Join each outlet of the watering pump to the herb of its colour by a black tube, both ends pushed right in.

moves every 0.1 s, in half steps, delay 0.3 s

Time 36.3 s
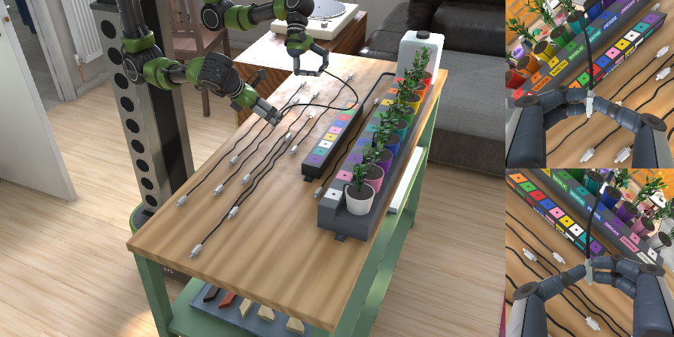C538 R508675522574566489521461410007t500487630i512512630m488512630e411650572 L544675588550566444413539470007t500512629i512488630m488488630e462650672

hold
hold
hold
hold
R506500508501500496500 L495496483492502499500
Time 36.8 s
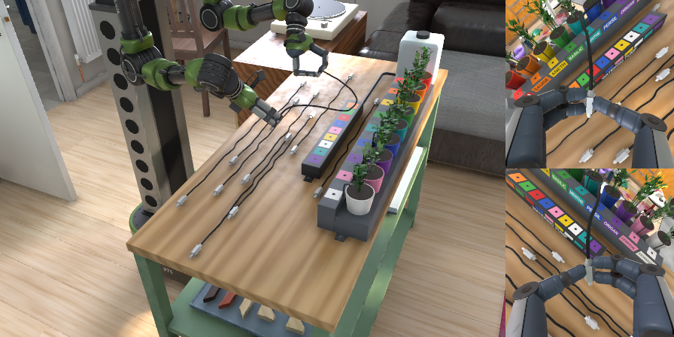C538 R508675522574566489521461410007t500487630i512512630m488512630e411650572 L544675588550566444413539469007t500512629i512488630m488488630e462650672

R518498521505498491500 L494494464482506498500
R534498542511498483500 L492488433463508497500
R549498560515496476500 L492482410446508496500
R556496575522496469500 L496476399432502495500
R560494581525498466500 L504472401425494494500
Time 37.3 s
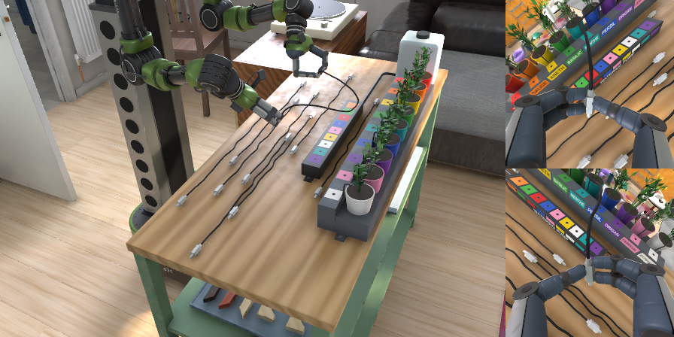C538 R511675525578562491520463409007t500487630i512512630m488512630e411650573 L544673581549558435413537468007t500512629i512488630m488488630e462650672

R557494584530500464500 L518476419425482494500
R554494585532504465500 L535486443429470496500
R549494583533506467500 L553506470439456499500
R544494579535510468500 L567528496450444503500
R540500567534510472500 L578552513464440504500
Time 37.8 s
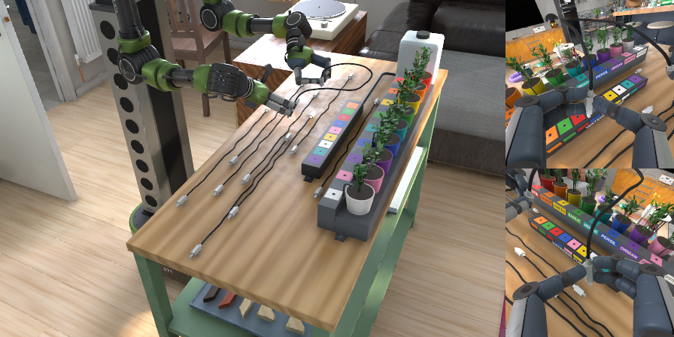C538 R522674540589546501514475404007t500487630i512512630m488512630e408650576 L546669564555525420416522450007t500512629i512488630m488488630e462650671

R538506554530510475500 L585566518476444506500
R544512537523508478500 L594562500486458503500
R551516523513504481500 L601548474492474499500
R556520510506502483500 L606532449495486496500
R558520504502500484500 L605520438496494494500
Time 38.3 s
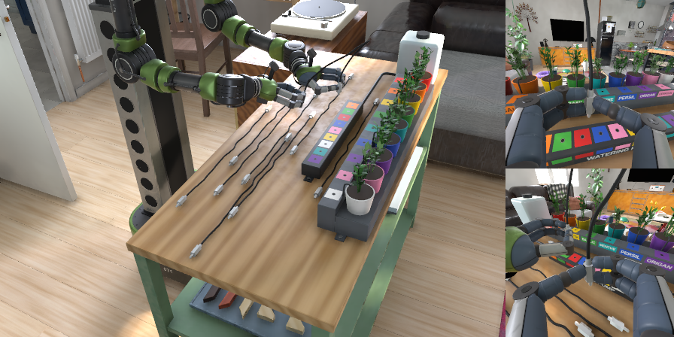C538 R531674553596529503505494400007t500487630i512512630m488512630e404650578 L561677565579507440439504421007t500512629i512488630m488488630e466650668

R552518504501500485500 L597512437496498494500
R542514502500502489500 L583508447496498494500
R529510502501500492500 L559504460
R518506502 L539500474
L520498486499500497500
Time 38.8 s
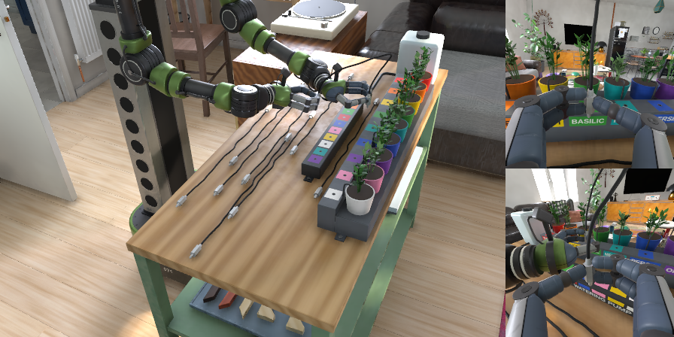C538 R542677554598519503503497400007t500487630i512512630m488512630e412650574 L582682554583502444444503417007t500512629i512488630m488488630e485645652

hold
hold
Lt500494497i500508494
hold
hold
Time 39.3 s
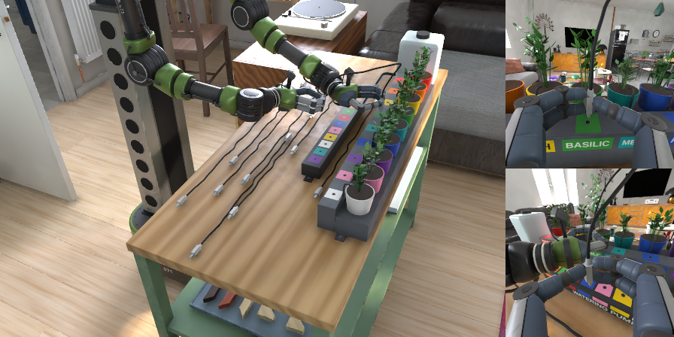C538 R544678554599517503503497400007t500487630i512512630m488512630e414650573 L587682551583500445445503417007t500512629i512488630m488488630e492641646

hold
hold
hold
Rt500508495m500494497
hold
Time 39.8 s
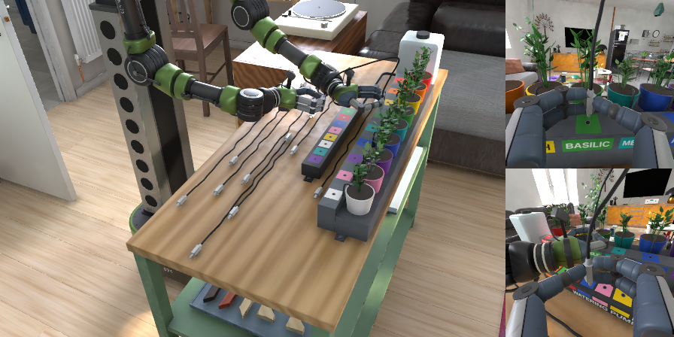C538 R544678554599517503503497400007t500487630i512512630m488512630e414650573 L587682551583500444445503417007t500512629i512488630m488488630e492641646

L499502502
L499508504
L499514504
L499516504
L497516501
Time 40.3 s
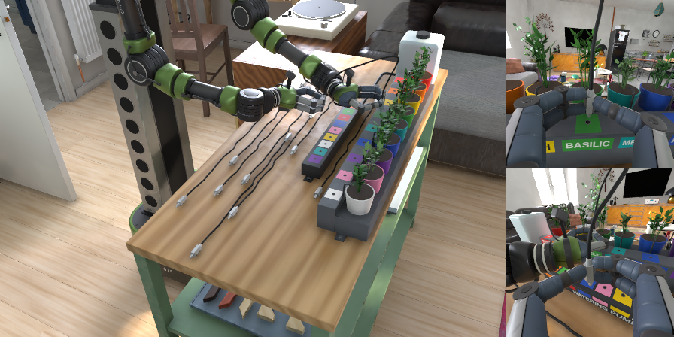C538 R544678554599517503503497400007t500488629i512512630m488512631e414650573 L587683551583500445445503417007t500512629i512488630m488488630e492641646

L499514502
L497512501
L499510502
L497510501
L497510501
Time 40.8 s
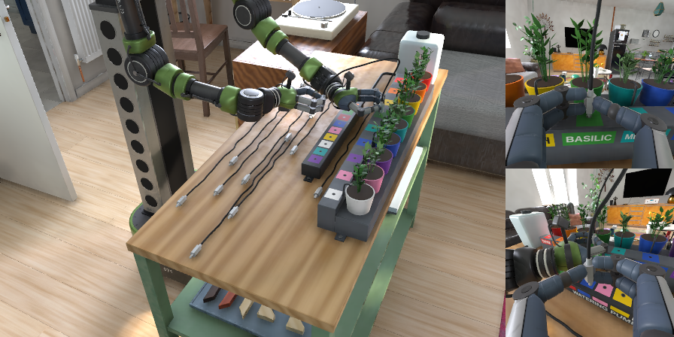C538 R544678554599517503503497400007t500488629i512512630m488512631e414650573 L587686551583500444444503417007t500512629i512488630m488488630e494640644

hold
hold
hold
L499506504
hold
